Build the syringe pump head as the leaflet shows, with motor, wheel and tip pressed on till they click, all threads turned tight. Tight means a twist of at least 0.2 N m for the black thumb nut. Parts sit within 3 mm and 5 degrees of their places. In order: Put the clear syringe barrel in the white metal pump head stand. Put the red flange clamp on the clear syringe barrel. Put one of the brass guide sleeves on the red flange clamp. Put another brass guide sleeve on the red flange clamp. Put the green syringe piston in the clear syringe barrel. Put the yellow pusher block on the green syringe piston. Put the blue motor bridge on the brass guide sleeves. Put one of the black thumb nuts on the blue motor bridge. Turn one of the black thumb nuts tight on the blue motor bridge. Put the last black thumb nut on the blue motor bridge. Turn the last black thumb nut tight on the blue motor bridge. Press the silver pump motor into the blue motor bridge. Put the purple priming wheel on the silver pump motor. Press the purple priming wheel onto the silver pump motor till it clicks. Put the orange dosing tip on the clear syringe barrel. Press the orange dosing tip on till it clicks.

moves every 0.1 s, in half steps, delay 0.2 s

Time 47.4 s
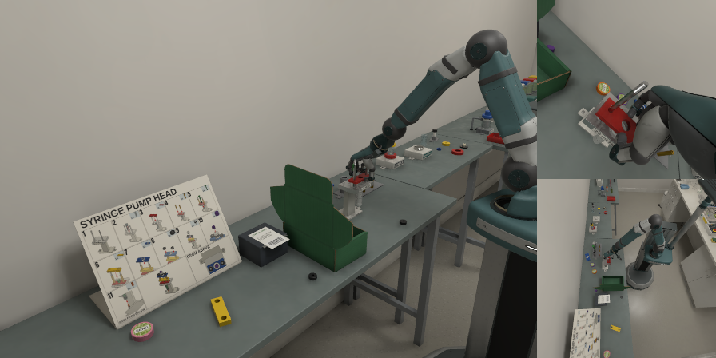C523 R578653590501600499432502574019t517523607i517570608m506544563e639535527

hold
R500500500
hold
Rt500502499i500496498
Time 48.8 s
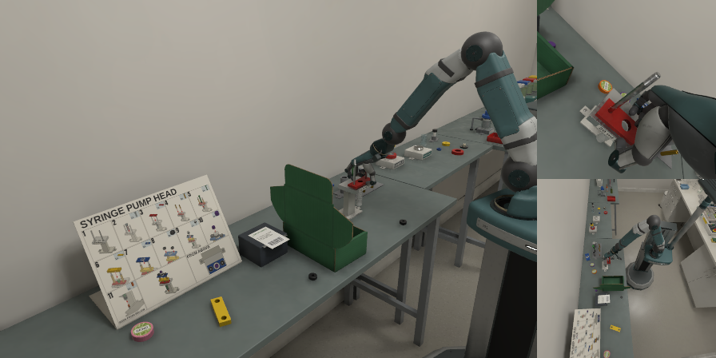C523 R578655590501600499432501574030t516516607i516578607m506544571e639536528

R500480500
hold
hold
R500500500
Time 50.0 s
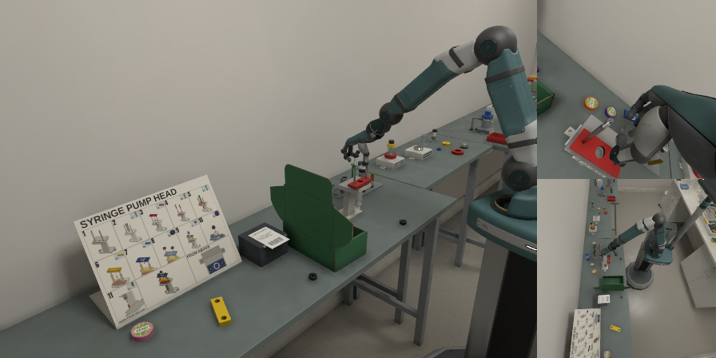C523 R572633597492600502438493579019t516523607i517569608m506544574e645532522

R522468567504522516500t500502500i500499500
R535500575502524514500t500501499i500498499
R544524582502526511500i500501500
R550548579501524510500t500501500i500501500
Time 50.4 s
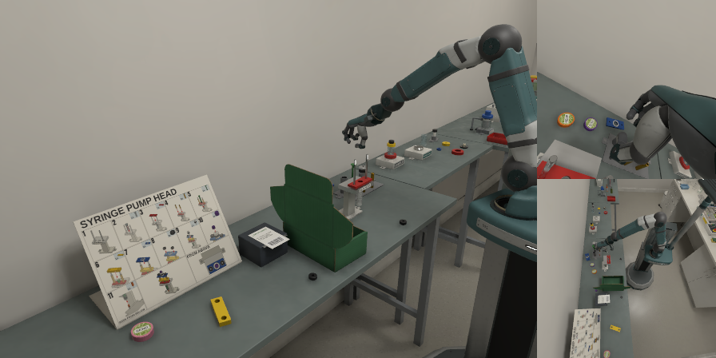C523 R575625611482598506453486587016t517525606i517567608m506544574e646532524

R551562575501524510500
R550572568498522507500
R549578564497520506500
R546582561494518503500
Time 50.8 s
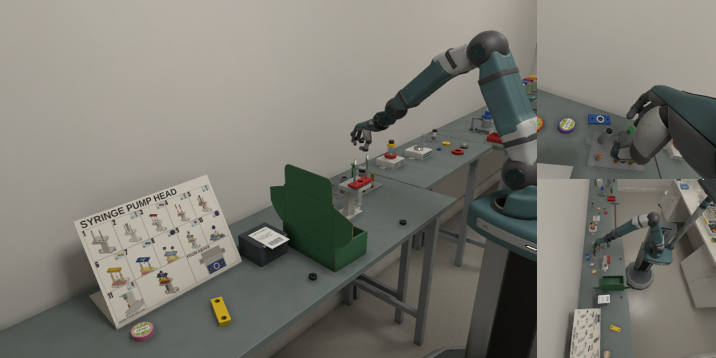C523 R584637627477597509469484594015t517526606i517568608m506544574e644538536

R546582558493518501500
R544586555490516501500
R538588552489516500500
R530590549486514500500
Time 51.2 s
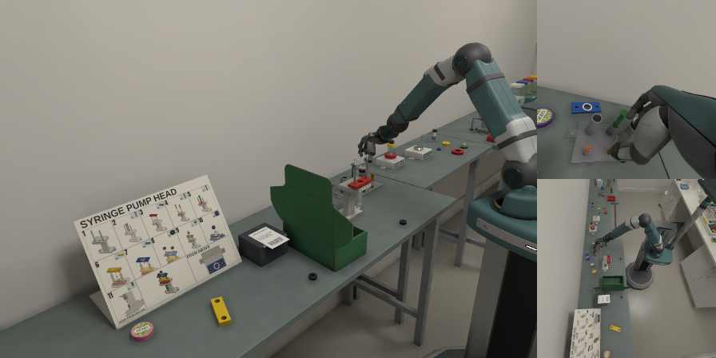C523 R593654639476597506482489598015t517526606i517568608m506544574e641547550

R521588540484510498500
R508572523489506497500
R498554510
R496536501500500500500
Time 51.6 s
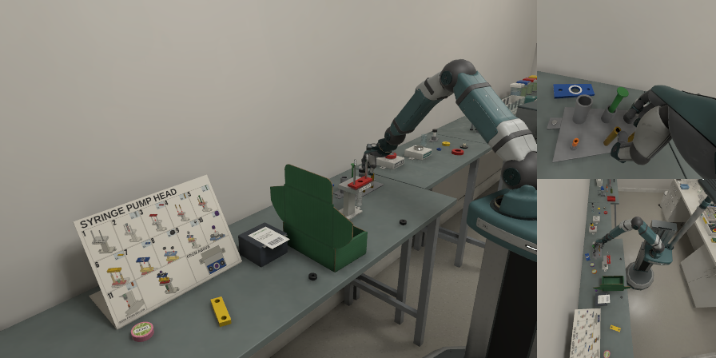C523 R596672646478597498489500599015t517526606i517568608m506544574e639560561

R496526498
R497514500
hold
hold
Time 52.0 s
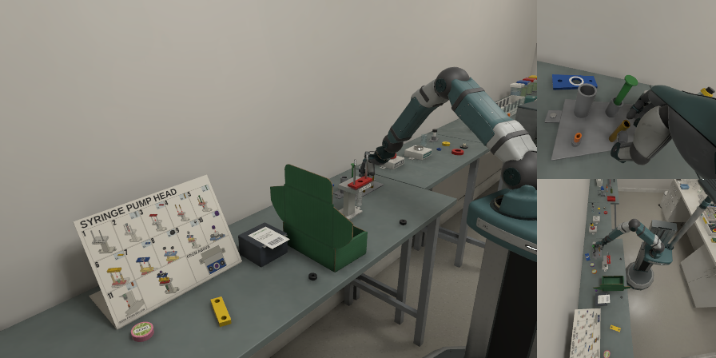C523 R596678647477597498489500599015t517526606i517568608m506544574e638564564

hold
Rt501505500i501495500
hold
Ri501495500
Ri500495500
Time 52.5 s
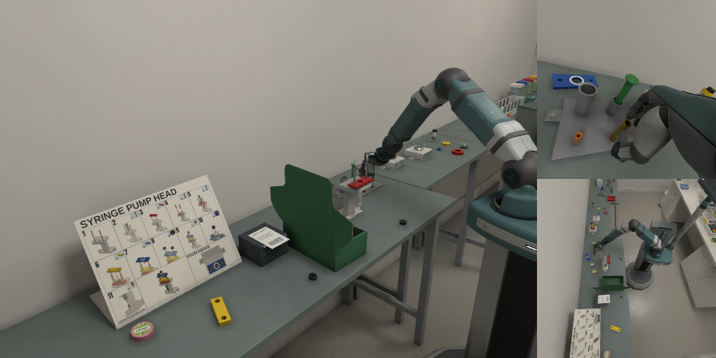C523 R596678647477597498489500599010t517529607i518565608m506544574e638564564

Rt500501500i500495500
Rt500502500i500495500
Rt500503500i501495500
Ri501495500
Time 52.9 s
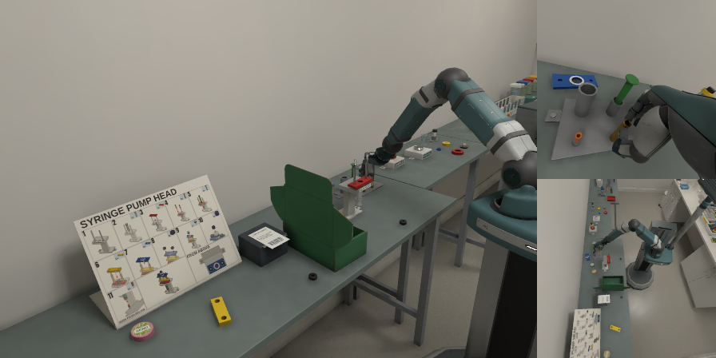C523 R596678647477597498489500599005t518532607i518559608m506544574e638564564

Rt500501499i500498499
Rt501504497i501497497m500500497
Rt501507496i501495496
Rt501506497m500500497
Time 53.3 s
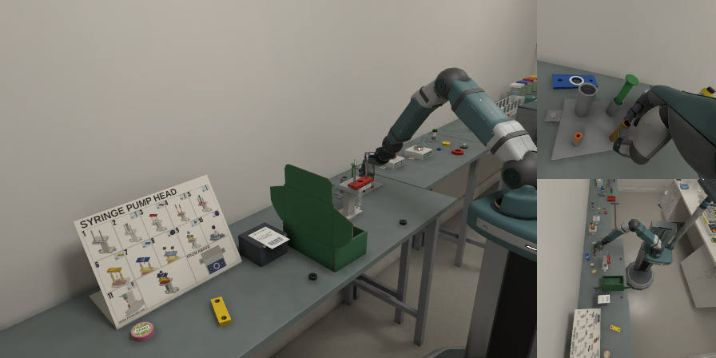C523 R596678647477597498489500599003t518533606i519557608m506544573e638564564

R500488500t501506497i501492496m500500497
R500468500m500500497
R499444496m500500497
R497426491t500506497m500500497
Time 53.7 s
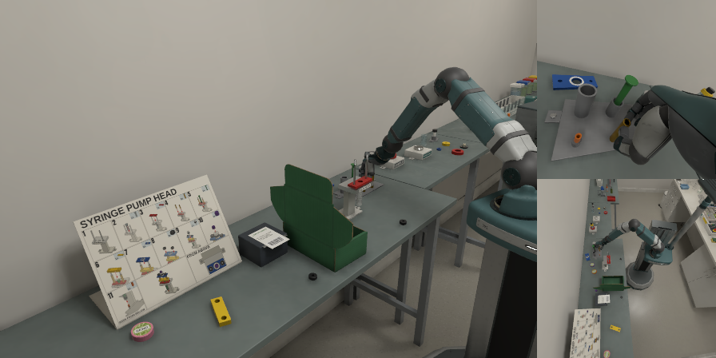C523 R596675647477597498489500599002t518534606i518558608m506544569e638562563

R492414480500498500500
R484408460500494500500m500500497
R476408443500492500500
R472410433499490499500
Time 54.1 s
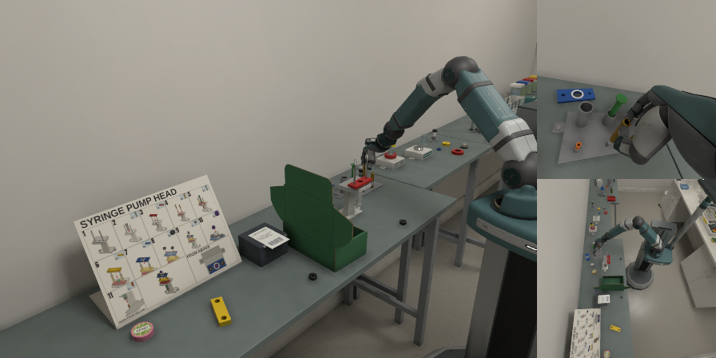C523 R594659642477597498487499599002t518534606i518558608m506544566e641551554

R470414427499488499500m500501498
R467418424500488500500
R464422421499488501500
R464424418497488500500
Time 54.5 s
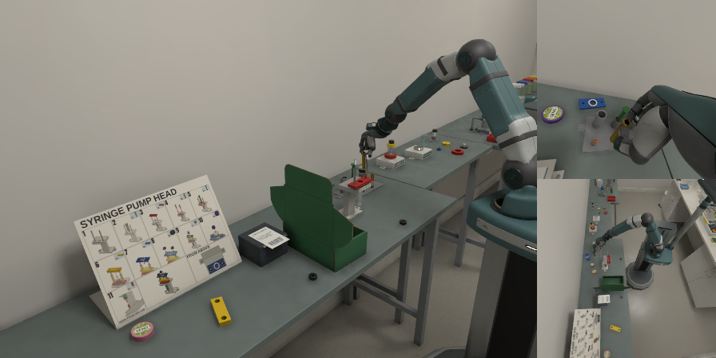C523 R589640628478597496480499598003t518534606i518558608m506545563e644539539

R463426417499486499500
R460426414499484499500
R459428412499484499500
R459432412500482500500
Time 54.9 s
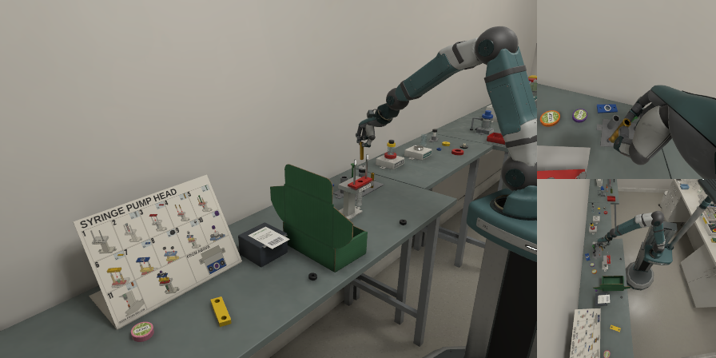C523 R582625611478597494470499595003t518534606i518558608m506545563e648532524

R457440411500482500500
R458446408499482499500
R463466420497484500500
R472494441499488499500
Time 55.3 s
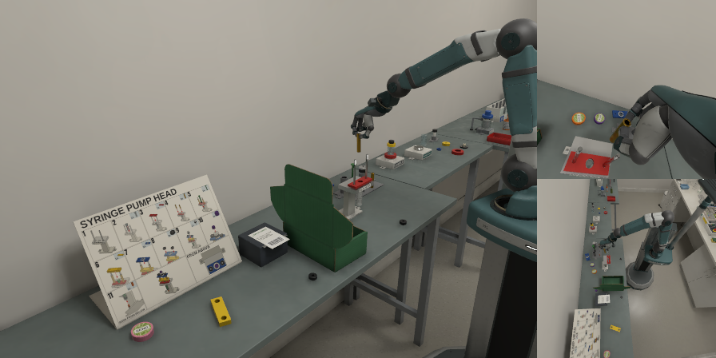C523 R575612593479597491458499591003t518534606i518558608m506545563e654528511

R480514464500492500500
R488522484
R495518494
hold
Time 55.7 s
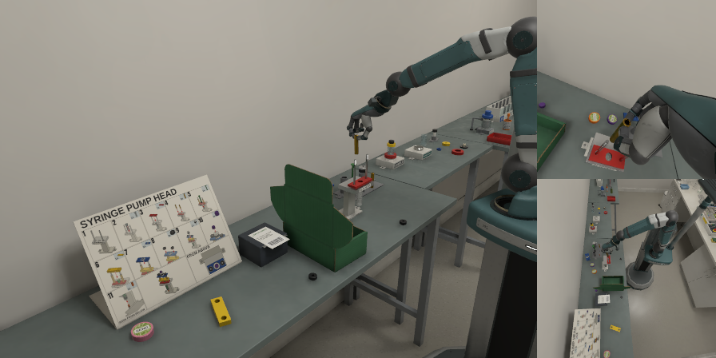C523 R571613584480597490452500588003t518534606i518558608m506545563e655527509

R499502499
hold
hold
R500504500500504506500
R503506500501508510500
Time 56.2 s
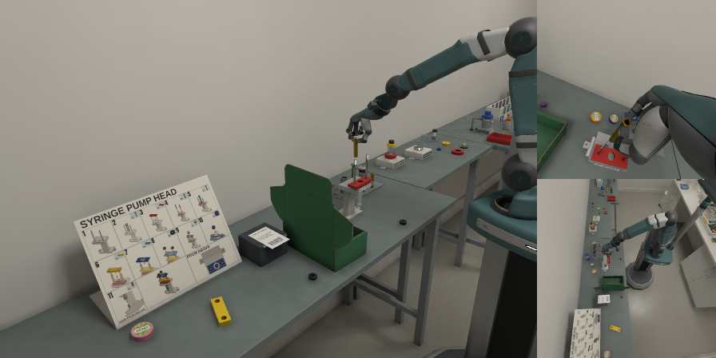C523 R571614584480597490452500588003t518534606i518558608m506545563e655527509

R503508500500506508500
R503508500
R500510500500500500500
R500510500
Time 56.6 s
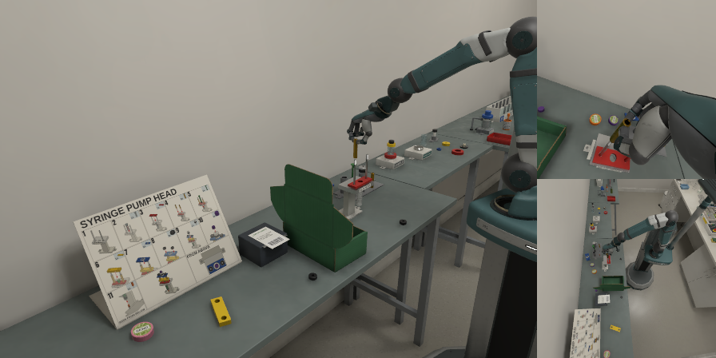C523 R571616584475596491456497590003t518534606i518558608m506545563e655527509

R500510500
R500510500
hold
R500502500
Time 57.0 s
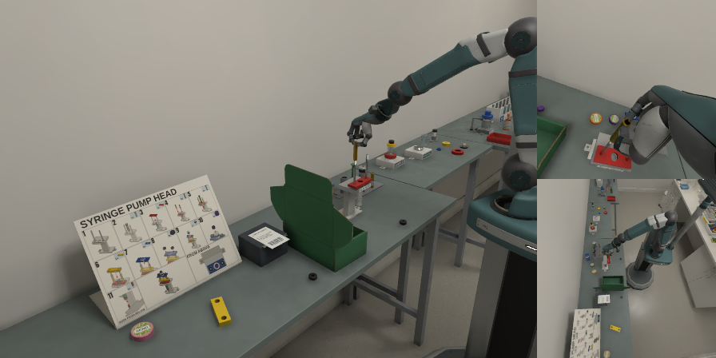C523 R571618584475596491456497590003t518534606i518558608m506545563e655528510

hold
hold
R500522500
R500546500
R500560500
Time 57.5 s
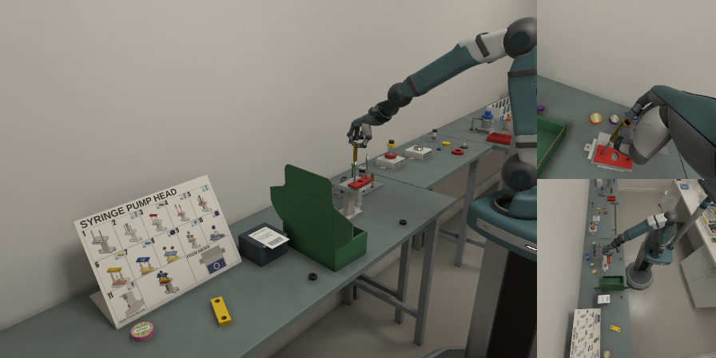C523 R571619584475596491456497590003t518534606i518558608m506545563e654528510

R500560500
R501562499
R500558500
R501548501
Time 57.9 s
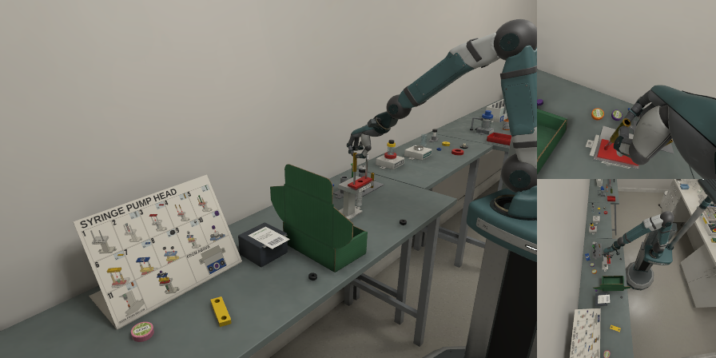C523 R571631584475596491456497590003t518534606i518558608m506545563e649529515

R501534501
R500518500
hold
hold
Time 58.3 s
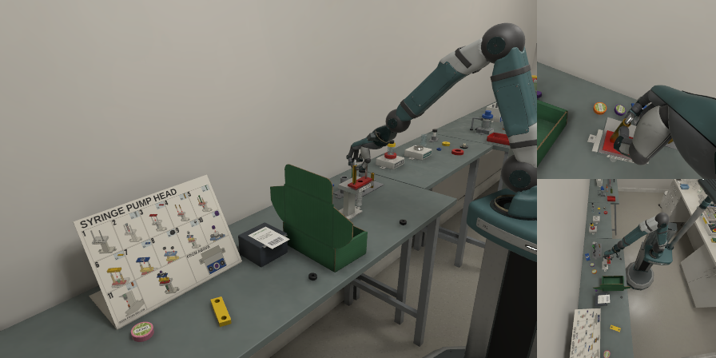C523 R571640584475596491456497590003t518534606i518558608m506545563e645531519

hold
Rt500503499i501496498
Rt501500500i500499500
Rt500498500i500502500
Rt500495501i499504500
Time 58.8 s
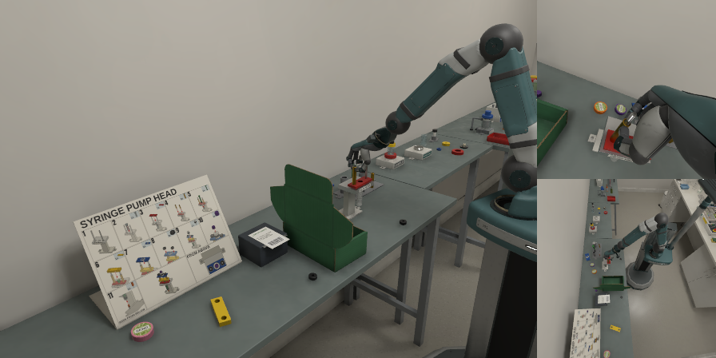C523 R571640584475596491456497590003t518534606i518558608m506545563e645531519

Rt499491500i499510499m500499503
Rt499492500i499510499m500499507
Rt499497500i499506500m500498507
Rm500499507
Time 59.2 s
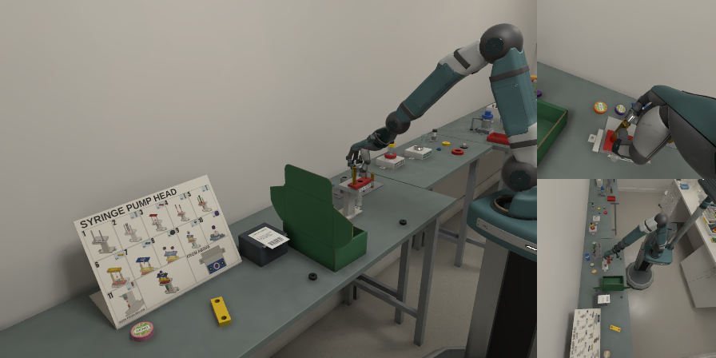C523 R571640584475596491456497590013t518526607i518565608m506544564e645531519

R500490500m500500505
R500468500t500501499
R500462500
Rm500500501
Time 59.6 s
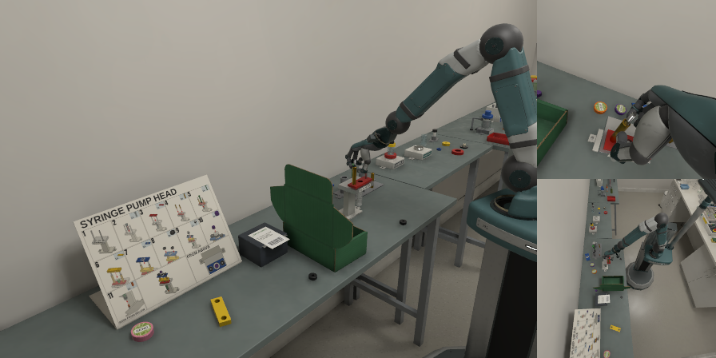C523 R571639584475596491456497590016t517525607i517569608m506543573e646530518

hold
R500500500
hold
R510492505503502503500
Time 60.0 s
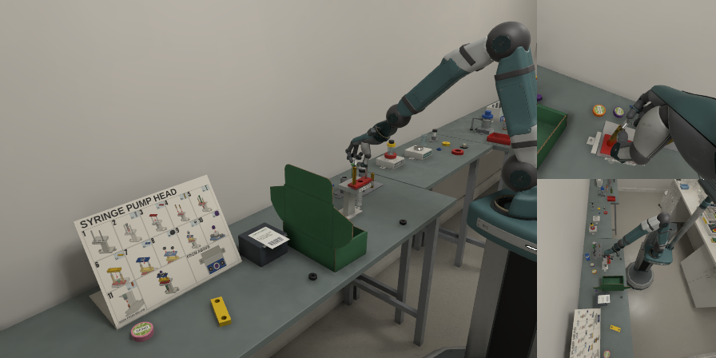C523 R571635584475596491456497590015t517526606i517569608m506543574e648530516

R525478518511506509500
R544466530518510516500
R560460540523514519500
R566466550526518519500
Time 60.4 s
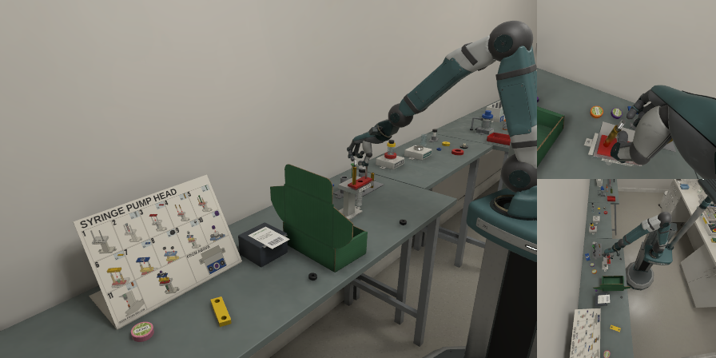C523 R574632587471596496459491591015t517526606i517569608m506543574e652529514

R569478562528520518500
R566496573526520516500
R564516583525520512500
R560534590520520509500
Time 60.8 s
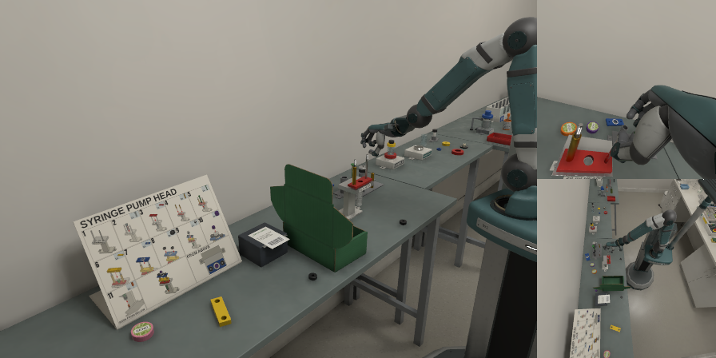C523 R587625598459589518473469591015t517526606i517569608m506543574e656528513

R554546592514518506500
R545554592508516503500
R540560592503516500500
R537564592496514496500
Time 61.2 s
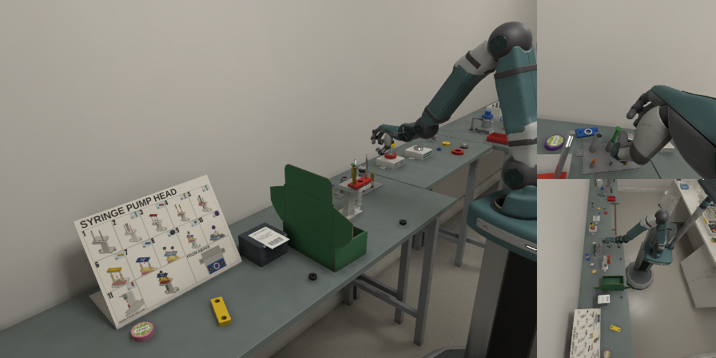C523 R597632617457583535488457589015t517526606i517569608m506543574e650533529

R534568589489512494500
R530572587483510491500
R526576586478510491500
R523576583471508489500
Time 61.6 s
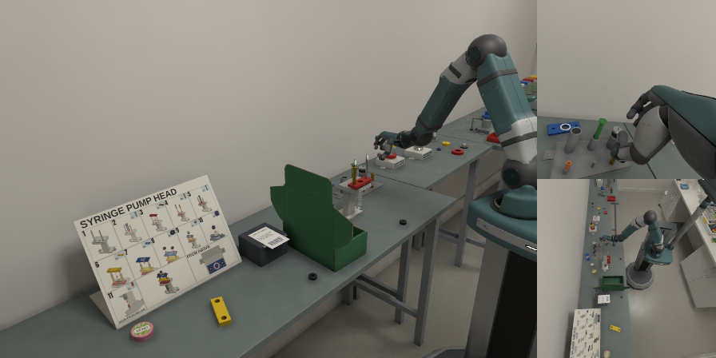C523 R604646635462586534495461592015t517526606i517569608m506543574e647543546

R520576577466508488500
R514574564465504486500
R507568551464502488500
R500560533471502489500
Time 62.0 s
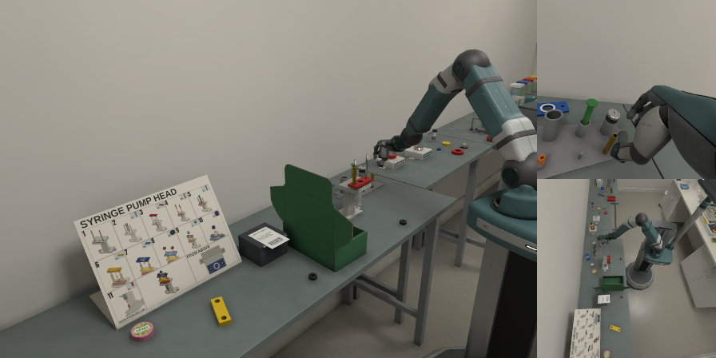C523 R608662651471594517498482598015t517526606i517569608m506543574e645555560

R495552515483500494500
R493544504493498498500
R493534501
R497522500
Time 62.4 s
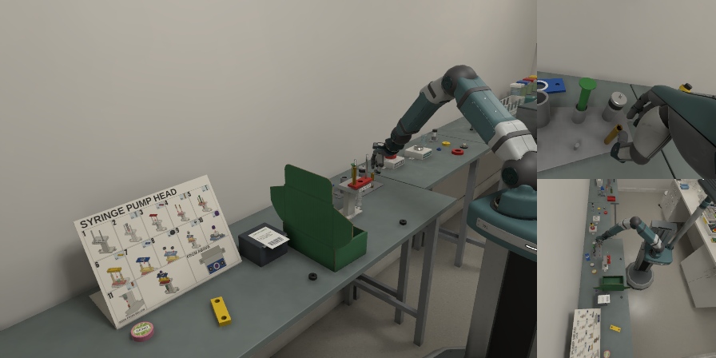C523 R607674657477597500498500600015t517526606i517569608m506543574e643565567

R499510499500500500500
hold
hold
hold
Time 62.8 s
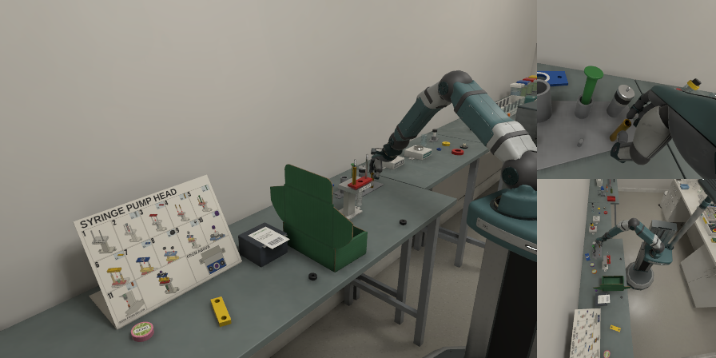C523 R607678656478597499497500600015t517526606i517569608m506543574e643567568

Rt501504500i501495500
hold
Ri501495500
Rt500502500i500495500
Rt500502500i500495500
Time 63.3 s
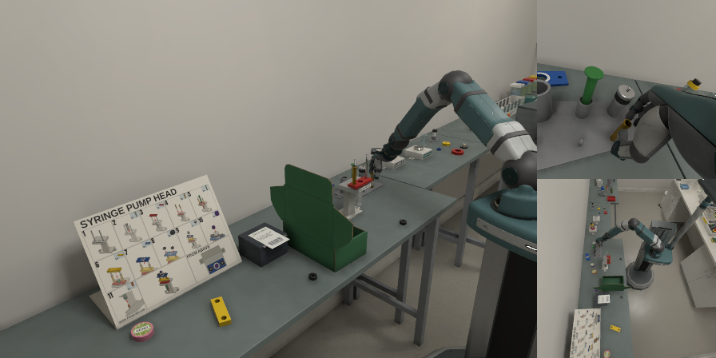C523 R607678656477597499497500600009t518529606i518564608m506543574e643567568

Rt500502500i501495500
Rt500503500i501495500
Rt500503500i501495500
Rt500500499i500499499
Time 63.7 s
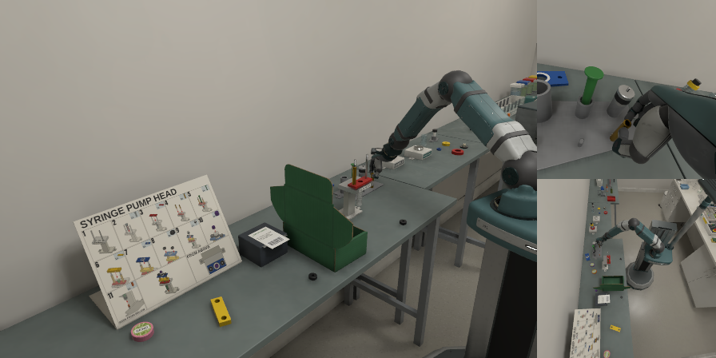C523 R607678657477597499497500600004t518532606i519558608m506543574e643567568

Rt500502498i500497497m500500498
Rt501505497i501495496m500500497
R500500500t501506498i501494497m500500497
R500488500t500506498i501493497m500500497
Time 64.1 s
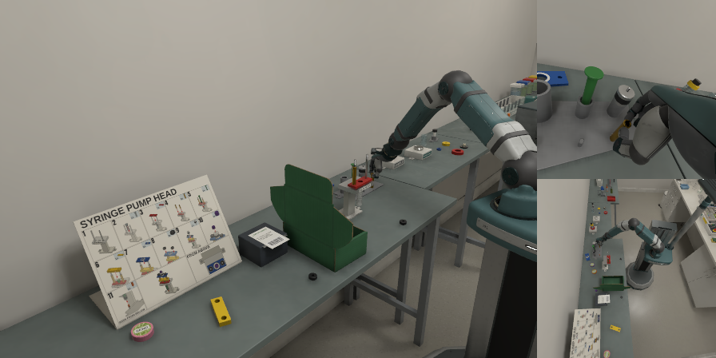C523 R607678657477597499497500600003t518533606i518558608m507543572e643567568

R500470500i501492496m500500497
R500446497t500506497m500500497
R499428493m500500497
R493414481500498500500
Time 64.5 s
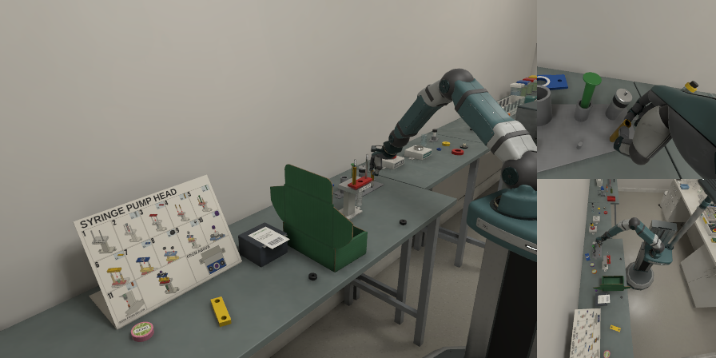C523 R607672656477597499497500600002t518534606i518558608m507543569e643563566

R484408463500494500500m500500497
R478408444500492500500
R474412434500492500500m500500497
R471416428497492500500
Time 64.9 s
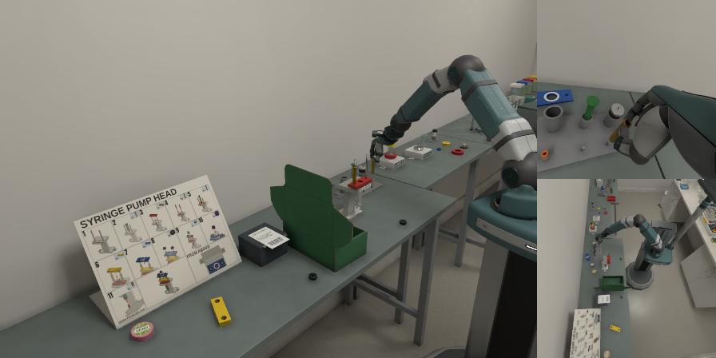C523 R604654649477597499494499600002t518534606i518558608m507543565e645551555

R470418427497490500500
R467420424499488499500m500501499
R467422421500488500500
R466426420500488500500
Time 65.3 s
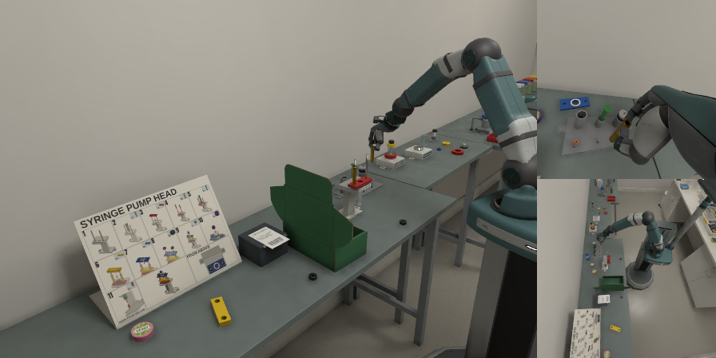C523 R599637634478597497487500599002t518534606i518558608m507544563e647539540

R466428417497488500500
R464428415497486500500
R463430414499484499500
R462438413500484500500
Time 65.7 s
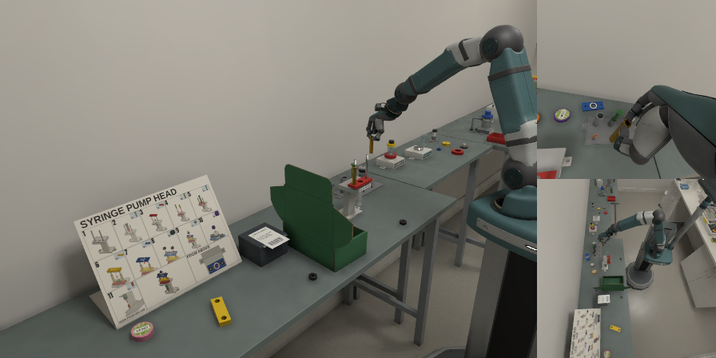C523 R593621617478597495479500598002t518534606i518558608m507544563e652531523

R462446413499484501500
R467466424497486500500
R475492444497488500500
R481514468
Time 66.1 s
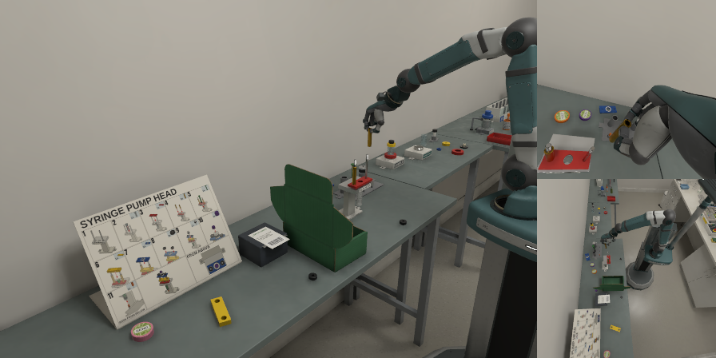C523 R586611600479597493468500595002t518534606i518558608m507544563e657527511

R489522486
R495518494
hold
hold
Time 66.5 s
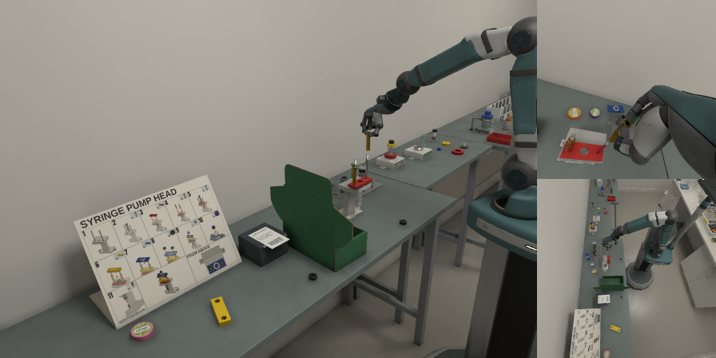C523 R584614596479597492466500594002t518534606i518558608m507544563e657527510

hold
R499504501504498502500
R500508503506498503500
R500508503
R501508501
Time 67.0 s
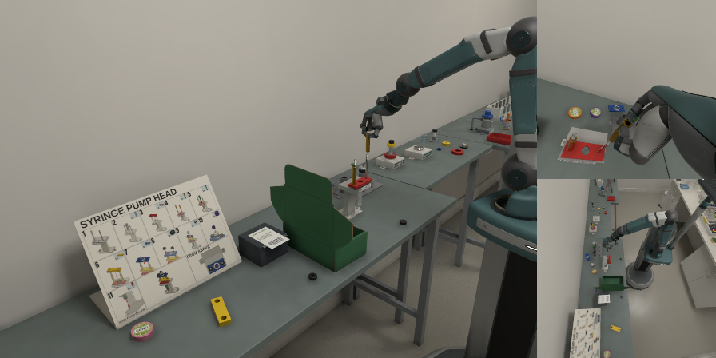C523 R584615596478597493465499594002t518534606i518558608m507544563e657527510

R500510500
R500510500
R500510500
R500508500
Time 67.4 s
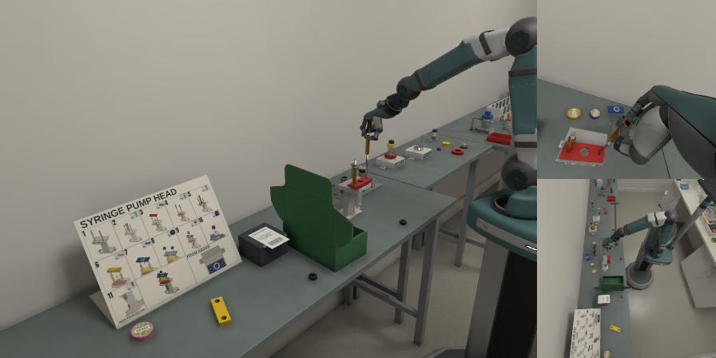C523 R584617596478597494465498594002t518534606i518558608m507544563e656527511

R500506500
hold
hold
hold
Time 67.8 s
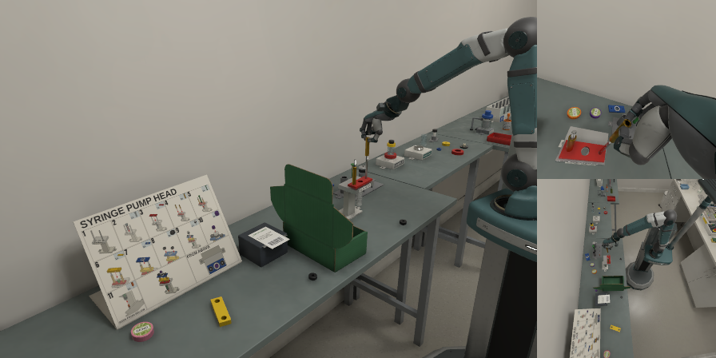C523 R584618596478597494465498594002t518534606i518558608m507544563e656528511

R500520500
R501544499
R500560500
R500562500
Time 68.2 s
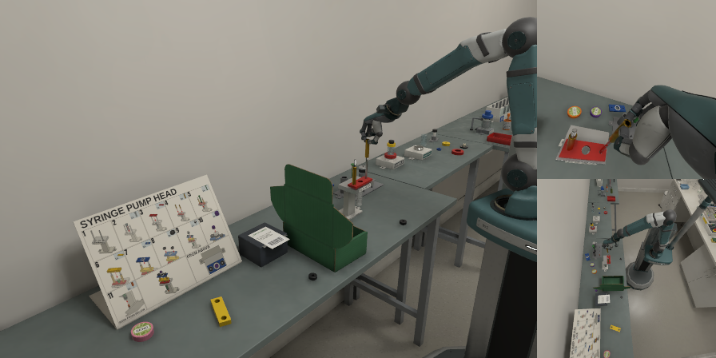C523 R584623596478597494465498594002t518534606i518558608m507544563e655528513

R501560501
R503558500
R500548500
R500534500
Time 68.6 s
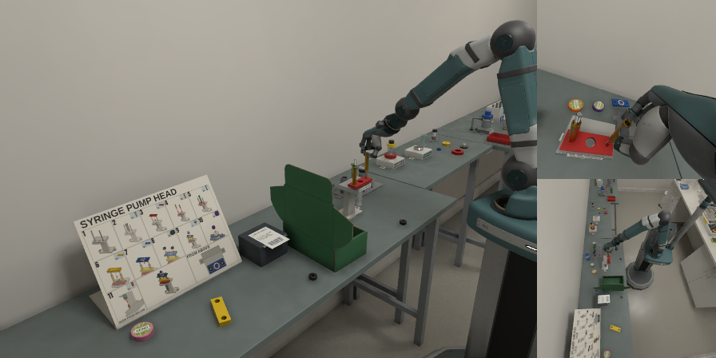C523 R584635596478597494465498594002t518534606i518558608m507544563e650530519

R500518500
hold
hold
hold
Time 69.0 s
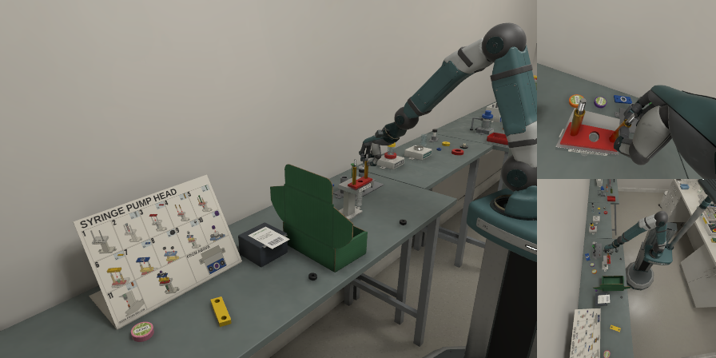C523 R584640596478597494465498594002t518534606i518558608m507544563e648531521

Rt500503499i501496498
Rt500501500i500499500
Rt500498500i500502500
Rt500495500i499504500
Rt499490499i499511499m500499503
Rt499492500m500499506
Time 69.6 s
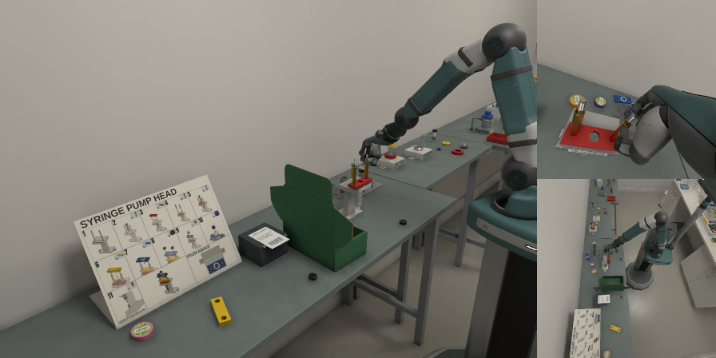C523 R584640596478597494465498594005t518532607i518559609m507544563e648531521

Rt500497500i500506499m500499508
Ri500501500m500500506
R500490500t500502500m500500505
R500468500t500501500
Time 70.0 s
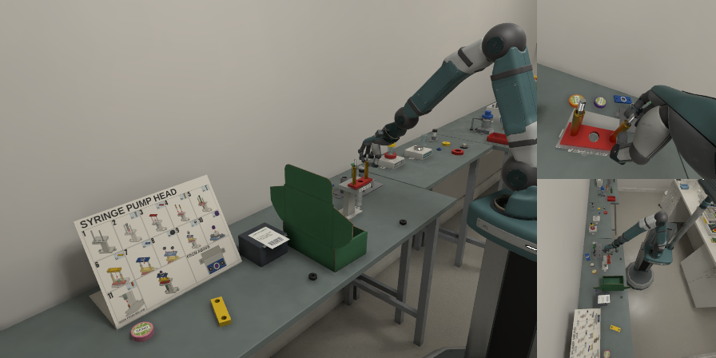C523 R584640596478597494465498594017t517524606i517569608m507543570e648531521

R501464499
R501478499m500501501
R501494501500500500500
hold
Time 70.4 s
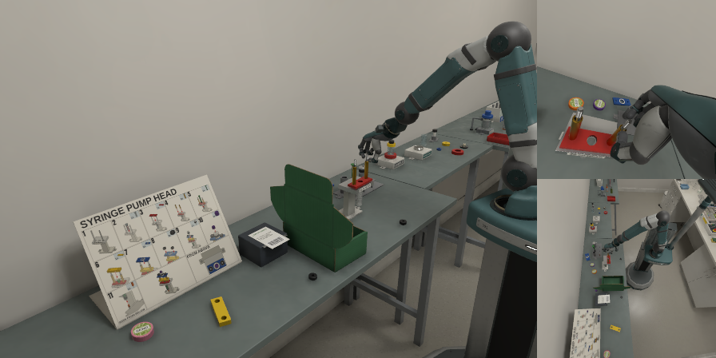C523 R584635596478597494465498594015t517526606i517568608m507543573e651530518

R500500500
R507500504506500503500t499494500i499505500
R521498513514502506500
R533496526522504509500
